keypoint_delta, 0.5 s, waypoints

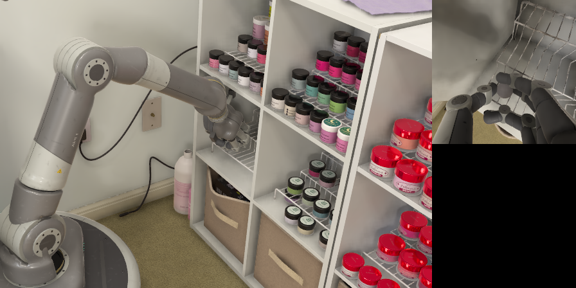R 97 865 1483, 28 79 55, 89 0 -46, 27, tips 0 -25 177, 30 -6 165, 0 26 179, -30 -23 136. Camera 1247, 3 51 86, 100 -6 0

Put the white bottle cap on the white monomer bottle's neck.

R454476478526506482495506488t500511497i500501501m500485495r500500501
